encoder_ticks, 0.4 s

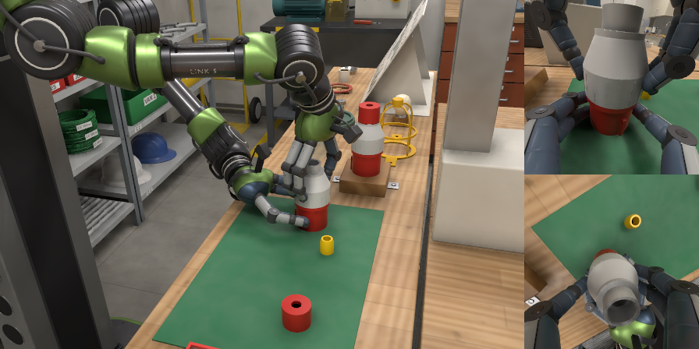R joints -26 24 64 23 -66 132, 567 45 76, -6 -13 -99, -35 -92 15, 54, tips 0 -36 145, 12 36 146, -12 35 146. L joints -17 -1 56 124 -36 -37, 562 42 24, 96 -11 -26, -11 -99 0, 49, tips 0 33 146, 12 -33 147, -12 -34 147. Torso joints 828. Camera 789 -666 492, -36 81 -46, 92 38 -5
1753,2319,2775,2314,1300,3546,54,0,-36,145,12,36,146,-12,35,146,1850,2033,2684,3464,1635,1629,49,0,33,146,12,-33,147,-12,-34,147,828

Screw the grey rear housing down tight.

1731,2296,2809,2117,1398,3974,39,0,-11,138,12,16,142,-12,17,142,1831,2032,2681,3525,1662,1581,34,0,10,139,12,-14,142,-12,-13,142,828
